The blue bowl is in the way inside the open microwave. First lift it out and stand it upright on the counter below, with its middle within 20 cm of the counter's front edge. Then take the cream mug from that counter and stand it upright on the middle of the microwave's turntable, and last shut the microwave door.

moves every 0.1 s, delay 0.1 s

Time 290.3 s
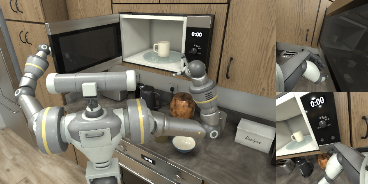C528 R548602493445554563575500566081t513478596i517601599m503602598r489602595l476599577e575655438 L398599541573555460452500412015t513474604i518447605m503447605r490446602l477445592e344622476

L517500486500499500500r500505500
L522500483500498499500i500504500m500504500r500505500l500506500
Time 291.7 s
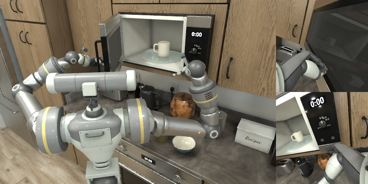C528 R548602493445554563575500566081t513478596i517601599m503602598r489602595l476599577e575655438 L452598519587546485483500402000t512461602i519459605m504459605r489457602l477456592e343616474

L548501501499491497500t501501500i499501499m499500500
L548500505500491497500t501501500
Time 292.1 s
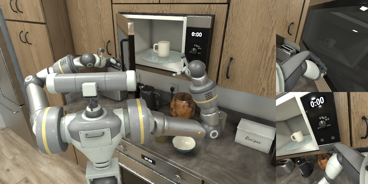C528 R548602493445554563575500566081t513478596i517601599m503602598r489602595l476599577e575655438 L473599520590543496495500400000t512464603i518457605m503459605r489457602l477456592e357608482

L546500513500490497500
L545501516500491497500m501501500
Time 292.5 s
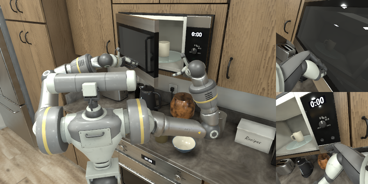C528 R548602493445554563575500566081t513478596i517601599m503602598r489602595l476599577e575655438 L493599527592539508509500400000t512464603i518458606m503459605r489457602l477456592e376604490

L541501524500490497500
L539500526501490497500e547489499
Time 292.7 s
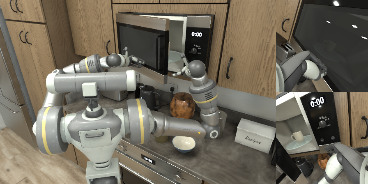C528 R548602493445554563575500566081t513478596i517601599m503602598r489602595l476599577e575655438 L504599533592536516517500402000t512464603i518458606m504459605r490457602l477456592e392604493

L537500527501491497500e544479492
L529500523501493498500e536480490
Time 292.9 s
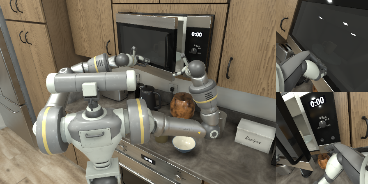C528 R548602493445554563575500566081t513478596i517601599m503602598r489602595l476599577e575655438 L512599540591534522524500403000t512464603i518458606m504459605r490457602l477456592e402600491

L520500518500495499500e528486491
L513500515500497499500e521489492
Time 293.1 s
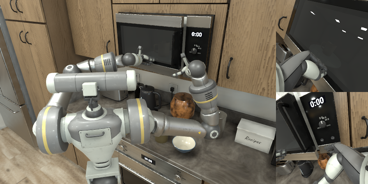C528 R548602493445554563575500566081t513478596i517601599m503602598r489602595l476599577e575655438 L516599543591533525527500404000t512464603i518458606m504459605r490457602l477456592e406598490

L511499513500497499500e518495494
L511500512500497499500e517501497
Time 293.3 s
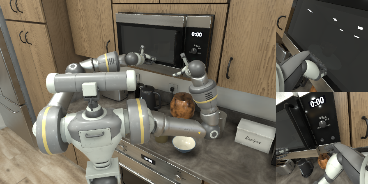C528 R548602493445554563575500566081t513478596i517601599m503602598r489602595l476599577e575655438 L518599546591532527529500404000t512465603i518459605m504459605r490457602l477456592e410596489

L512500512
L514501513500499499500
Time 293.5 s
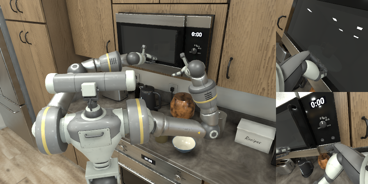C528 R547602492445554563575500566081t513478596i517601599m503602598r489602595l476599577e575655438 L519599548590532529531500405000t510468604i517464603m504460605r489457602l477456592e414596488

L516501514501498499500t502495498i502494502
L516502512t502494498i502492503
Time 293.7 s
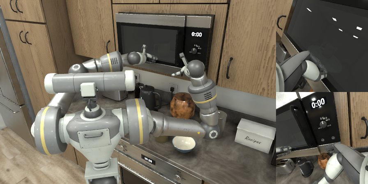C528 R547601492445554563575499566081t513478596i517601599m503602598r489602595l476599577e575655438 L520598550590531530532500405000t510470604i517467602m504464603r489457602l477456592e416597488

L515502510500500500500m499495502
Lt501493498i502491504
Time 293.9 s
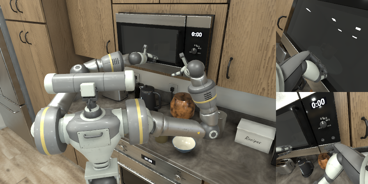C528 R547601492445554563575500566081t513478596i517601599m503602598r489602595l476599577e575655438 L521598551590531532533500406000t510471604i517467601m504465602r490458602l477456592e418597488

L511502506t501494498m499494502
L508503504i503490504m499494503l500499500
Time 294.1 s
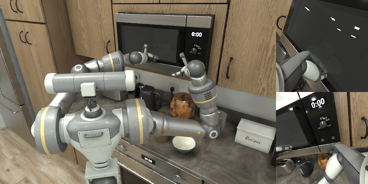C528 R547601492445554563575500566081t513478596i517601599m503602598r489602595l476599577e575655438 L521598551590531532533500406000t510470604i517467602m504464602r490458602l477456592e418597487

L500503498t500506501i504481506m498483505r499489503l498491502
L488503490t500528502i505461506m498463506r499471504l496474501
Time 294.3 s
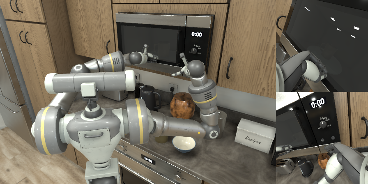C528 R547602492445554563575500566081t513478596i517601599m503602598r489602595l476599577e575655438 L521598551590531531533500406000t510469604i518465602m503462603r490458602l477456592e418597487

L472502481t500543499i503450502m499453502r499460501l498464497
L460500473t501537497i501456498m499460498r501463497l502466492
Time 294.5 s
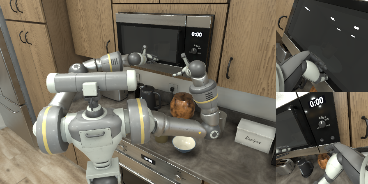C528 R549602493445554563575500566081t513478596i517601599m503602598r489602595l476599577e575655438 L519599548590531531533500405026t510483606i521447608m501441608r488440606l473441594e414596488

L457499469t502521496i498470493m502479497
L461500469i497490496m502491498l502490495
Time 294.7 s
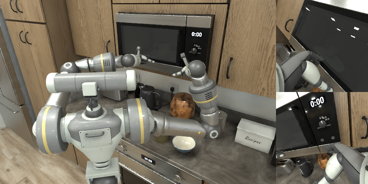C528 R548602493445554563575500566081t513478596i517601599m503602598r489602595l476599577e575655438 L509599541590530531533500406080t510508604i521416606m501415606r489416604l475419589e404594488

L470500475i498495498l500495497
L478500483t501500500
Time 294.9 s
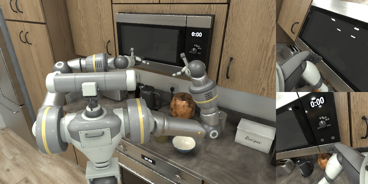C528 R548602493445554563575500566081t513478596i517601599m503602598r489602595l476599577e575655438 L502599535590531531533500406080t511512603i519411604m503411606r489411602l477415587e395593488

L488500492i500498500r500499500
hold
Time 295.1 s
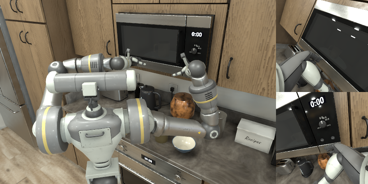C528 R548602493445554563575500566081t513478596i517601599m503602598r489602595l476599577e575655438 L498599532590531531533500405080t512512603i519412605m503410605r490411602l476413586e389592487

Li500499500m500501500
Lt501499501i499500500
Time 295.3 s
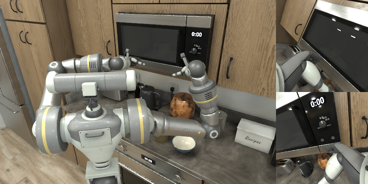C528 R548602493445554563575500566081t513478596i517601599m503602598r489602595l476599577e575655438 L497599532590531531533500405080t512511603i519410604m503410605r489410602l476412586e388592487

hold
hold
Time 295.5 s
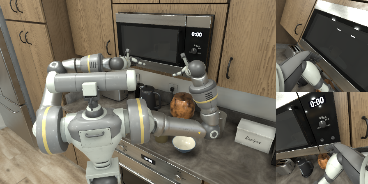C528 R548602493445554563575500566081t513478596i517601599m503602598r489602595l476599577e575655438 L497599532590531531533500405080t513511603i518411604m503410605r489410602l476412586e388592487

hold
hold
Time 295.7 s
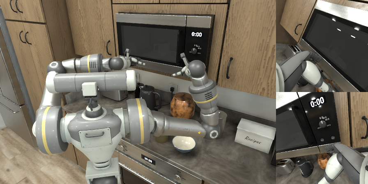C528 R548602493445554563575500566081t513478596i517601599m503602598r489602595l476599577e575655438 L497599532590531531533500405080t513511603i518412605m503410605r489410602l476412586e388592487

hold
hold
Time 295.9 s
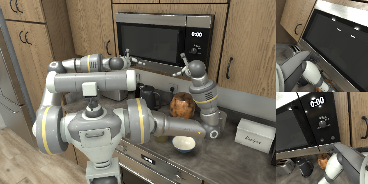C528 R548602493445554563575500566081t513478596i517601599m503602598r489602595l476599577e575655438 L497599532590531531533500405080t513510603i518412605m503410605r489410602l476412586e388592487

hold
hold
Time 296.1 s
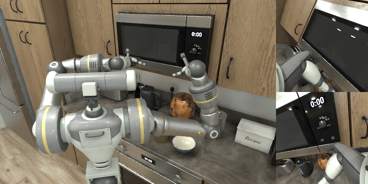C528 R548602493445554563575500566081t513478596i517601599m503602598r489602595l476599577e575655438 L497599532590531531533500405080t513510603i518412605m503410605r489410602l476412586e388592487

hold
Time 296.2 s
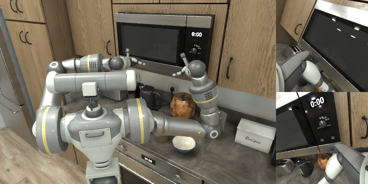C528 R548602493445554563575500566081t513478596i517601599m503602598r489602595l476599577e575655438 L497599532590531531533500405080t513510603i518412605m503410605r489410602l476412586e388592487

hold
hold
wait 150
done
